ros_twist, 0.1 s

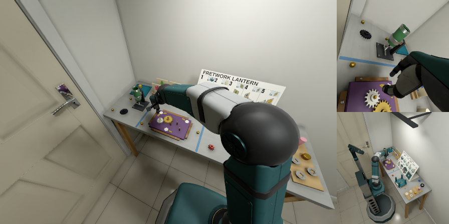R 412 474 95, 1 -1 -100, 60 80 0, 16, tips 16 25 124, 15 68 126, 7 43 73. Base. Head 25 49. Camera 11 206 622, 59 28 -75, 42 -91 0

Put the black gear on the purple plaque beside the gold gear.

twist: {linear: {x: -0.064, y: 0.220, z: -0.011}, angular: {x: -0.01, y: 0.00, z: 0.22}}
gripper: {position: 0.015}
thumb: {thumb_x: 0.000, thumb_y: 0.000, thumb_z: 0.000}
index: {index_x: 0.000, index_y: 0.000, index_z: 0.000}
middle: {middle_x: 0.000, middle_y: 0.000, middle_z: 0.000}
cmd_vel: {linear: {x: 0.000, y: 0.000}, angular: {z: 0.00}}
head: {pan: 0.00, tilt: 0.00}
